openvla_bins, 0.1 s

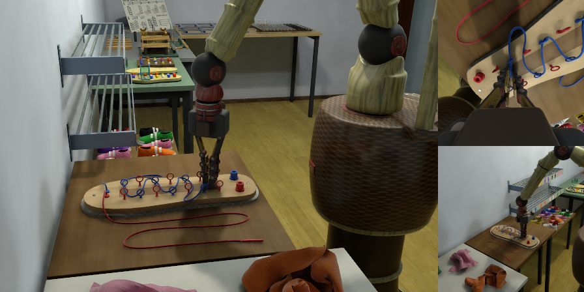R -25 80 1179, -1 93 37, -96 -11 27, 5. Camera 556, 1 -93 -37

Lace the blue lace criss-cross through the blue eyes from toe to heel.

137 128 130 128 157 140 0
